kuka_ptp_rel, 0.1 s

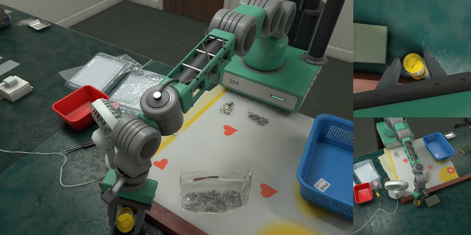R joints 1 68 4 34 6 60 -30, 793 -39 22, 24 -6 -97, 37 -92 15, 52. Torso joints 440. Camera 995 249 681, -60 -41 -69, -56 83 -1

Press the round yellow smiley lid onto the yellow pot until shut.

GRIP(49.4)
